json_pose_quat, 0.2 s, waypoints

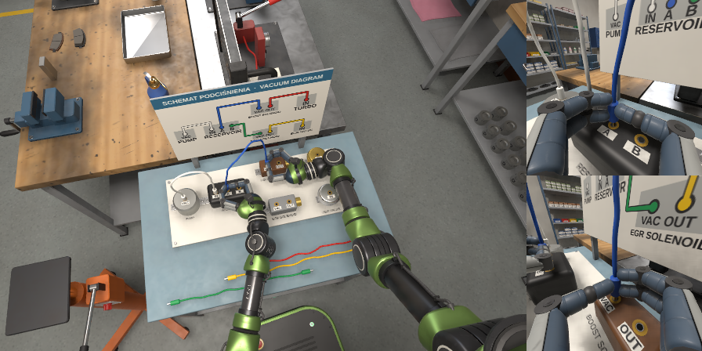R 723 -80 83, 65 75 -11, 76 -64 10, 3, tips 0 -9 126, 12 12 131, -12 12 131. L 672 75 101, 87 49 -6, 48 -87 -11, 3, tips 0 9 126, 12 -11 131, -12 -12 130. Base. Camera 255 85 1075, 39 -13 -91, -31 -95 0
{"right": {"position": [0.723, -0.080, 0.083], "rotation": [0.248, -0.660, -0.344, -0.620], "gripper": 0.003, "thumb": [0.000, -0.009, 0.126], "index": [0.012, 0.012, 0.131], "middle": [-0.012, 0.012, 0.131]}, "left": {"position": [0.672, 0.075, 0.101], "rotation": [0.211, -0.712, -0.145, -0.654], "gripper": 0.003, "thumb": [0.000, 0.009, 0.126], "index": [0.012, -0.011, 0.131], "middle": [-0.012, -0.012, 0.130]}, "base": [0.000, 0.000, 0.000]}

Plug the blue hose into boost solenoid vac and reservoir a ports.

{"right": {"position": [0.723, -0.080, 0.077], "rotation": [0.247, -0.661, -0.344, -0.619], "gripper": 0.000, "thumb": [0.000, 0.009, 0.112], "index": [0.012, -0.007, 0.118], "middle": [-0.012, -0.008, 0.118]}, "left": {"position": [0.671, 0.075, 0.095], "rotation": [0.210, -0.712, -0.145, -0.654], "gripper": 0.000, "thumb": [0.000, -0.004, 0.118], "index": [0.012, 0.004, 0.121], "middle": [-0.012, 0.003, 0.122]}}
